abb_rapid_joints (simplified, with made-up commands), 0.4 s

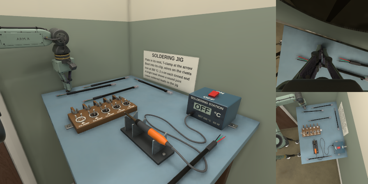R joints -107 108 85 103 -101 -88 -101, 530 420 26, 4 13 -99, 97 23 7, 1. Torso joints 523. Base. Camera 325 -343 283, 62 68 -38, 74 -68 0
MoveAbsJ [-106.7,108.2,85.3,103.2,-101.2,-87.6,-101.3], v10, fine, tool0;
g_MoveTo 1.1;
Set_torso [522.9];
Set_base [0.0,0.0,0.0];

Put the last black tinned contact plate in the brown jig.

MoveAbsJ [-106.8,108.3,85.0,103.4,-101.4,-87.8,-101.0], v10, fine, tool0;
g_MoveTo 0.0;
Set_base [0.1,0.2,0.0];
